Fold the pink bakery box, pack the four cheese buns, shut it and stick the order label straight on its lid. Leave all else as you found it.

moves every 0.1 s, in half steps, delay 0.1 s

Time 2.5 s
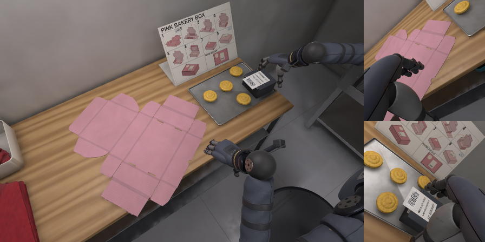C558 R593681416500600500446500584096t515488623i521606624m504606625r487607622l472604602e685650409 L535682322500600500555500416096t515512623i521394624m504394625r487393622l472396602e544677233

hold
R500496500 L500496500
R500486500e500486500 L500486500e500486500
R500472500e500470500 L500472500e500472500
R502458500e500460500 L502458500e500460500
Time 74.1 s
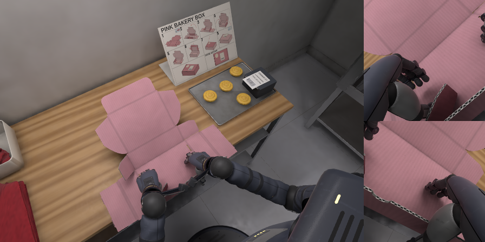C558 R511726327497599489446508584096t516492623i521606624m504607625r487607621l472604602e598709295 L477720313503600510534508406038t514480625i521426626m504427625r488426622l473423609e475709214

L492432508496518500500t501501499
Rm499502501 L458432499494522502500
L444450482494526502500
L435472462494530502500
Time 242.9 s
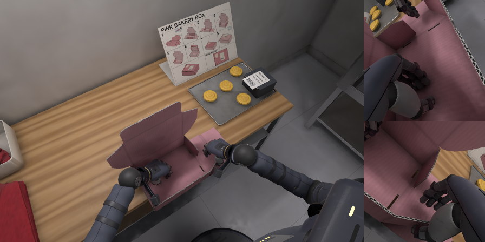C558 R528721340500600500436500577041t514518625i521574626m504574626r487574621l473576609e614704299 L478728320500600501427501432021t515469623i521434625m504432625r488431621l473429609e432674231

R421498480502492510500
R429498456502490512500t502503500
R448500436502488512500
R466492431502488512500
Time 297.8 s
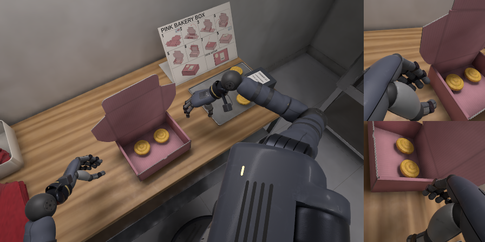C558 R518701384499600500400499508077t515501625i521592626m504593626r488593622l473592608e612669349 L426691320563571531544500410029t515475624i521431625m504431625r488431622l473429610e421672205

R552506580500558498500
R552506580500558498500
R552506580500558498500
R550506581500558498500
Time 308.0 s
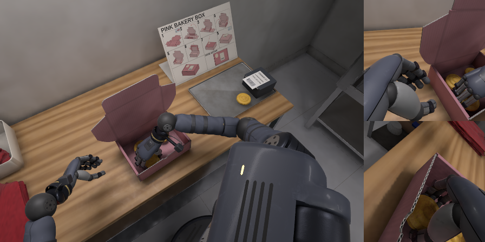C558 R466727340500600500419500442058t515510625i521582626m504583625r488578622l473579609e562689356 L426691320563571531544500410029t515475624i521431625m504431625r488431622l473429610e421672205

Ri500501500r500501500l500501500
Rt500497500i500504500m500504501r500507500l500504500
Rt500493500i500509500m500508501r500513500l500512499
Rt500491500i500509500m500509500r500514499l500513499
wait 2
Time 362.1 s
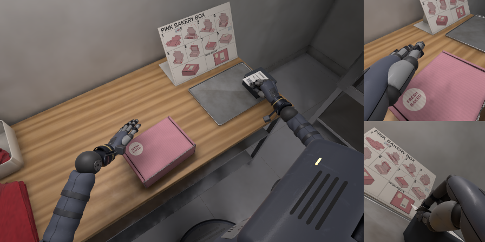C558 R585711430458554573473416547000t515543624i517554625m506545563r490542556l478541551e635692310 L458693340555583510509506401030t555396574i527356597m504347602r482355597l460377585e416665234

Re476520491
Re474520491
Re472520491
R500498500e470520491
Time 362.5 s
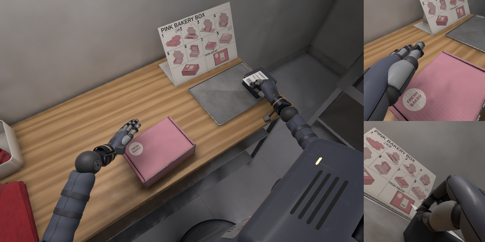C558 R585711430458554573473416547000t515543624i517554625m506545563r490542556l478541551e629696308 L458693340555583510509506401030t555396574i527356597m504347602r482355597l460377585e416665234

Re468520491
Re464522493
Re458522493
Re452520495
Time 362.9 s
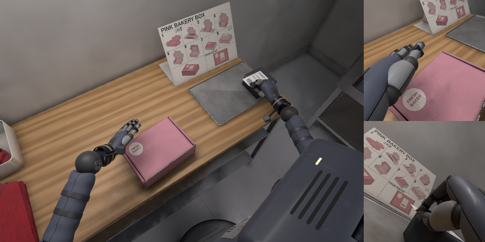C558 R585711430458554573473416547000t515543624i517554625m506545563r490542556l478541551e624700307 L458693340555583510509506401030t555396574i527356597m504347602r482355597l460377585e416665234

Re446520496
Re448516498
hold
hold
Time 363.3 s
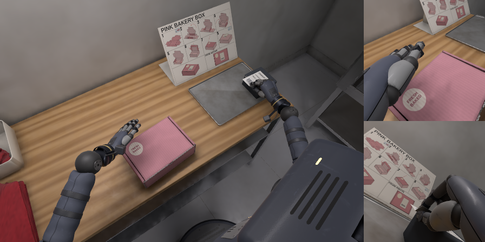C558 R585711430458554573473416547000t515543624i517554625m506545563r490542556l478541551e612704306 L458693340555583510509506401030t555396574i527356597m504347602r482355597l460377585e416665234

hold
R500498500
R498486500
R498474502
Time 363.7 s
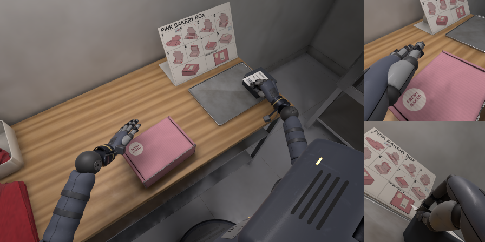C558 R585711430458554573473416547000t515543624i517554625m506545563r490542556l478541551e613704306 L458693340555583510509506401030t555396574i527356597m504347602r482355597l460377585e416665234

R498468502
R496468502
R498468502500502500500
R500466500
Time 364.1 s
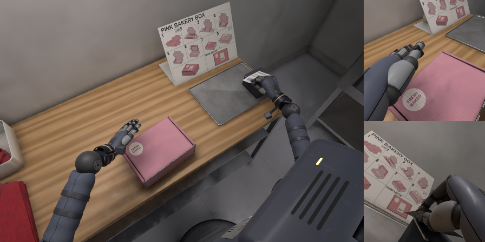C558 R584704430458554573473416547000t515543624i517553625m506545563r490542556l478541551e617702307 L458693340555583510509506401030t555396574i527356597m504347602r482355597l460377585e416665234

R506456492
R510444484e546484491
R513438478
R515436476
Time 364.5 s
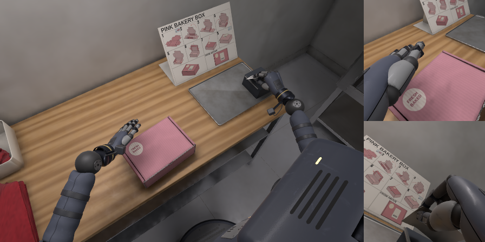C558 R586694428459555573473416547000t515543624i517553625m506545563r490542556l478541551e627698305 L458693340555583510509506401030t555396574i527356597m504347602r482355597l460377585e416665234

R515436476
R513440478
R506462486
hold
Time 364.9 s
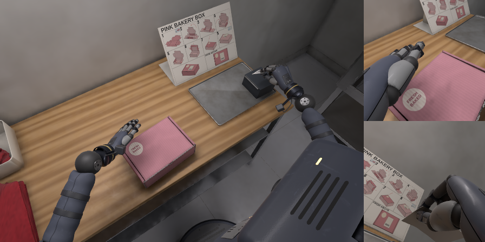C558 R589681423459555573473416547000t515543624i517553625m506545563r490542556l478541551e641690304 L458693340555583510509506401030t555396574i527356597m504347602r482355597l460377585e416665234

hold
hold
R467500475500482502500e478520493
R435502450500464502500
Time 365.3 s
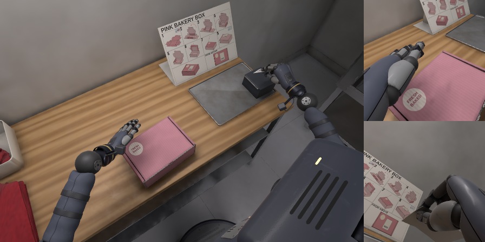C558 R589680423459555573473416547000t515543624i517553625m506545563r490542556l478541551e641690304 L458693341555583510509506401030t555396574i527356597m504347602r482355597l460377585e416665234

R422502440502458502500
R420500440502458502500
R420502442500458502500
R422502442500458502500e478510509
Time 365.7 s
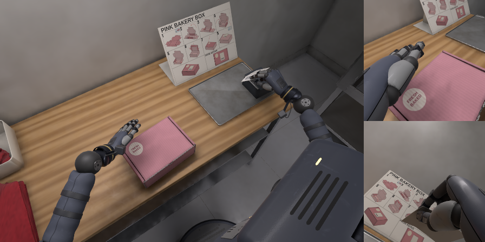C558 R573681411439553559462415538000t515543624i517553625m506545563r490542556l478541551e635695302 L458693340555583510509506401030t555396574i527356597m504347602r482355597l460377585e416665234

R422502442500458502500e476510513
R420502444500458500500e477506519
R420504444500458500500
R420504444500458502500
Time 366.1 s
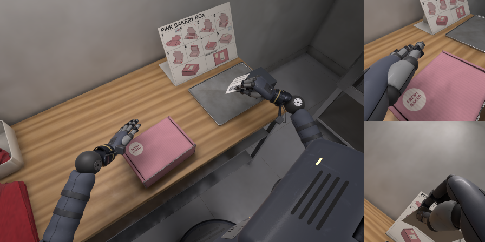C558 R552681396423553534452415522000t515543624i517553625m506545563r490542556l478541551e629697306 L458693340555583510509506401030t555396574i527356597m504347602r482355597l460377585e416665234

R420502444500458502500
R420502444500458502500
R420502444500458502500e457504533
R420502444500458502500t502509497r500501499l500501500e451506535
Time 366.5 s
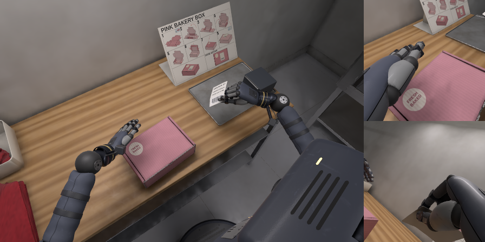C558 R535682382415552509449414506000t515543624i517553625m506545563r490542556l478541551e622698313 L458693340555583510509506401030t555396574i527356597m504347602r482355597l460377585e416665234

R418502444500458500500e449502537
R418504444500460500500e445498536
R418502444500460502500e437496536
R418502442500458502500e431496536
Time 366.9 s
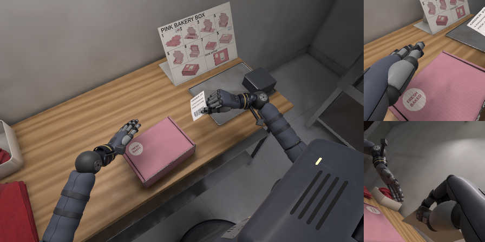C558 R517683369416551483450414490000t515543624i517553625m506545563r490543556l478542551e609697321 L458693340555583510509506401030t555396574i527356597m504347602r482355597l460377585e416665234

R416502444500458500500e425492536
R416502444500460500500
R416502444500460502500
R422502446500462502500
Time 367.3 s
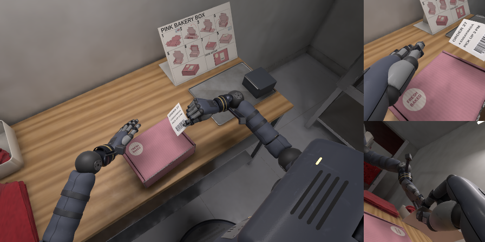C558 R501683357423550460455414477000t515543624i517553625m506545563r490543556l478542551e597696327 L458693340555583510509506401030t555396574i527356597m504347602r482355597l460377585e416665234

R451500467500476500500
R484500490
R502500500
hold
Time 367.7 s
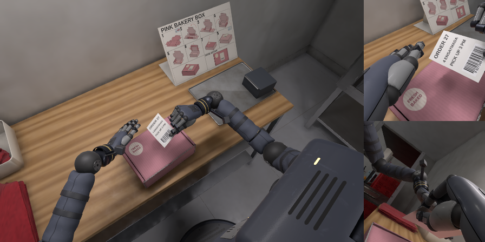C558 R490683349432550447461413469000t515543624i517553625m506545563r490543556l478542551e585693331 L458693340555583510509506401030t555396574i527356597m504347602r482355597l460377585e416665234

hold
hold
R496514498500500502500 L502512484508512514500
R494528496498500504500 L507524468515526530500
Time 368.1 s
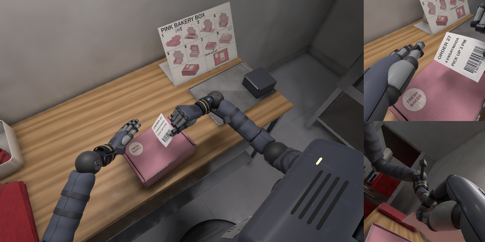C558 R490684349431550447461413470000t515543624i517553625m506545563r490543556l478542551e585693330 L458693340554583510508507401030t555396574i527356597m504347602r482355597l460377585e416665233

R494532492496500504500 L509528460517532537500
R494530492496500506500 L509528460517530537500
R492532494496500506500e498502498 L509530462517530537500
R492534496496500504500 L509530462517532537500
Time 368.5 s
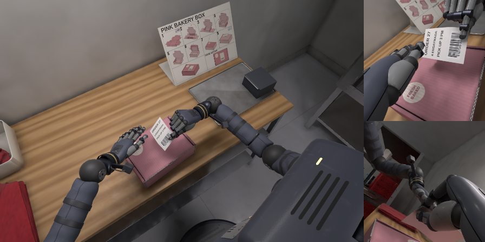C558 R489690348430545445464411472000t515543624i517553625m506545563r490543556l478542551e584695328 L459700332532594512482518403030t555396574i527356597m504347602r482355597l460377585e415663226

R494534496498500504500 L509530460517532537500
R494530494498500504500 L509528464517528535500
R496518496 L505518476509518520500
hold
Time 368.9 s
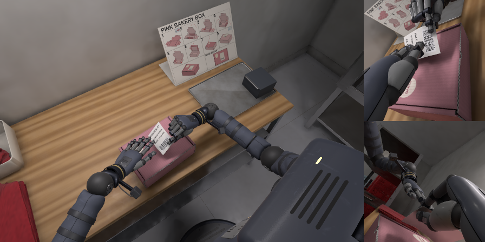C558 R488697347428542444467409474000t515543624i517553625m506545563r490543556l478542551e582695327 L460706324511598519456522413030t555396574i527356597m504347602r482355597l460377585e415661221

R500500500500500500500 L500500500500500500500
hold
R500500500
hold
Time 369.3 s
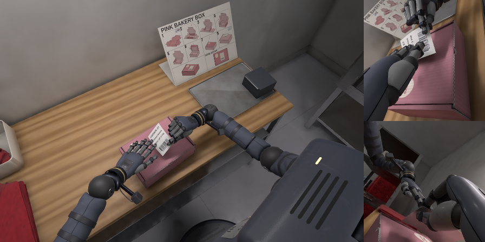C558 R487697347428542444467409474000t515543624i517553625m506545563r490543556l478542551e582695327 L460706324510598519455522413030t555396574i527356597m504347602r482355597l460377585e415661221

hold
hold
L500502502
hold
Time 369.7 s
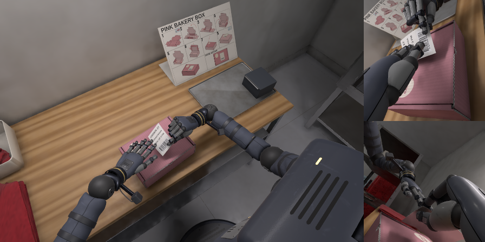C558 R487697347428542444467409474000t515543624i517553625m506545563r490543556l478542551e582695327 L460706324510598519456522413030t555396574i527356597m504347602r482355597l460377585e415661221

L500500500
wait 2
R494518502508496506500 L507510520
R490536504514492510500 L515522540
R494540506508492510500 L519528547
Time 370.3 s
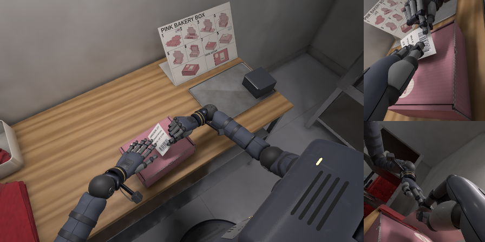C558 R487699347428542445469409472000t515543624i517553625m506545563r490543556l478542551e580695327 L460707326510598519456522413030t555396574i527356597m504347602r482355597l460377585e415663222

R502532506500496508500 L517528543
R508526504498498506500 L511528528
R510520504498500504500 L508530514
R506512502498500502500 L506530506
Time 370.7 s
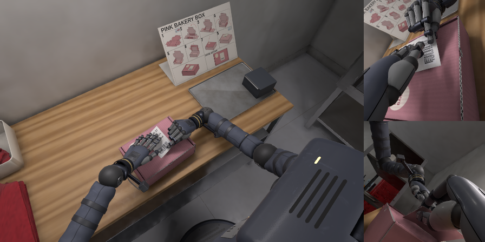C558 R487706348428538443476408469000t515543624i517553625m506545563r490543556l478542551e575692329 L464714335510598519456521413030t555396574i527356597m504347602r482355597l460377585e419671231

L502530506
L500528504
L500526500
L500524494
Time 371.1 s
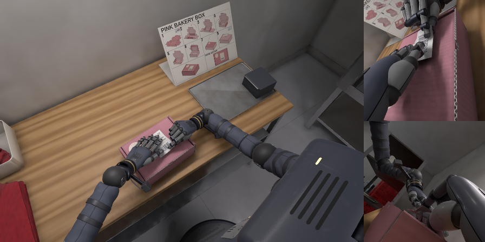C558 R487707348427538443477408469000t516543624i517553625m506545563r490543556l478542551e574692329 L464720336510598519456522413030t555396574i527355595m504347602r482355597l460377585e420673232

L498524492
L496528492t502501501i501503503m500500501
L496534492t503501501
L496538490t502501502i500505505m500504505r500502503
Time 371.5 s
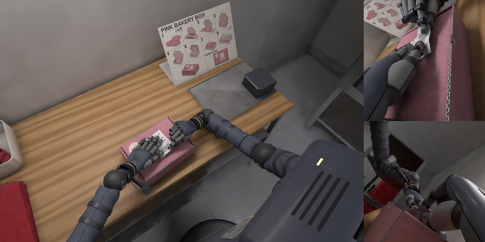C558 R488708348427538443476408469000t517541625i517552625m506545563r490543556l478542551e574692329 L464723336511597522456525414032t555395573i527353592m504343597r482353595l460377585e421674230

Rt500513496i501491497 L494540488t500501502i500505505m500504506r500504504
L494538488t501502503i500507508
Li500508509m500507508r500505506
Rt500515494i501494497 Li500509511m500509511r500507509
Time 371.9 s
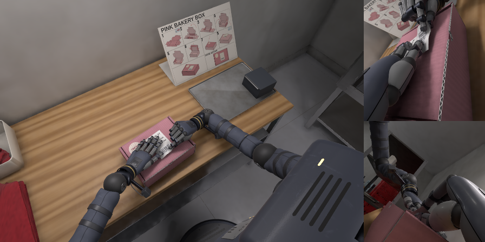C558 R488708348427538443476408469000t517538626i517550625m506545563r490543556l478542551e574692329 L464725336512596525457528414033t555394572i527352590m504341595r482351592l460377585e421674229

Lt501503504i500509511m500510512
Rt500512496i501496498 Lt502503505i500510512m500508510r500507508
R498492504t500504500i500498500 Lm500510511r500508509l500501501
R498488504t500499500i500501500 Lt502504505i500510511m500511512r500508509
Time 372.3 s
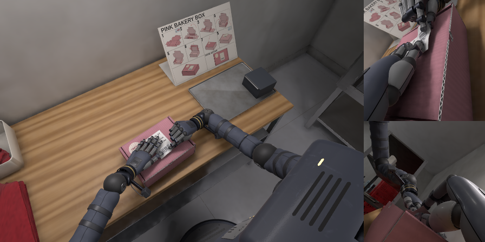C558 R488708348427538443476408469000t517538625i517551624m506545563r490543556l478542551e574692329 L464724336513596526457529415032t555395572i527353592m504342596r482352593l460377585e421674229

R500486502t499499500i499502500 Li500510512r500508509
R502488502t499500499i500504500 Lt502504505i500509510r500509510
R510492500t499502498i499505500 Li500509511m500511512r500509510
R522496499t498503497i499507501m500500502r500498504l501498503 Lt501502504i499510511r500510511
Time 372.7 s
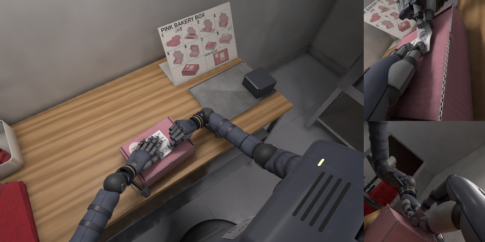C558 R488705347427538443477408469007t517527627i517552624m506545563r490543556l478542551e576693329 L464724336513596526457529415033t555396575i527354593m504343598r482353595l460378586e421674229

R530500499t499507496i499507501m500499507r500499503l500499503 Lt501502503i499511512m500512513r500510511
R534500499t500510496m500500506r500498507l500499504 Li499512512r499510511
R534500499t503512496m500500503r500499504l500499502 Lt501502503i498512512m499512513r498510511
R536502501t506514496m500499504l501498504 Lt502503503i497511511m498513514r496510511
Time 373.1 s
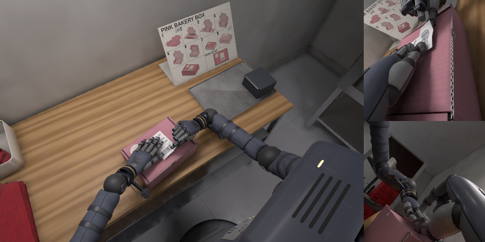C558 R492704346427537443477408469013t510524625i516559625m506544569r490541559l478541554e580695327 L465724335513595527456530415032t556397576i529355595m506344599r485354596l460378586e421674229

R544500499t509516496i500501500m500499504r500500502e550506499 Li496512512m497514514r496510510
R550498495t511517496m500499504r500500502l501499503e558506498 Lt501502502r495511510
R554498492t514517496m500500502r500500502 Lt501500500i495512512m495514514r495512511
R552498492t516518496r500500502l500500502 Lt498497497i494512512m494515515r494510509
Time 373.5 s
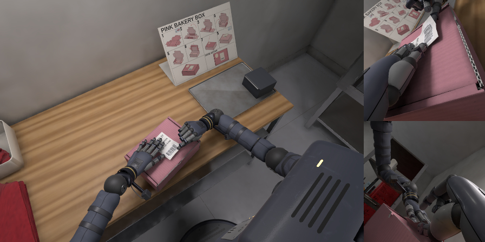C558 R500704345427537443477408469011t505526624i516561625m506543573r490540564l479539558e590697326 L466724335513595528454531417034t558399578i530356596m511345600r486355597l460378586e421674229

R536500495t519520496m500500501r500500502 Lt498497496m492515515r493510510
R520500499t520521495 Li493512512
Rt521521495 Li492512512m490516516r492510510
Rt507506499 Lm490516516r492510510
